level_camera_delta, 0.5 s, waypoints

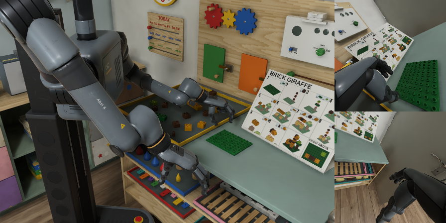R 36 575 672, 0 100 0, 99 0 -12, 96, tips 17 -13 122, 29 106 123, 6 107 125, -18 107 121. L 244 693 1221, 30 95 -7, -95 31 6, 50, tips 17 -13 123, 27 -80 125, 6 -80 125, -13 -40 67. Base. Camera 1464, -1 47 89, 100 1 0

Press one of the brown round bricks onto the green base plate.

R500500500t500500500 L449501663501462532501t500500500i500500500m500500500r500500500 B500500500
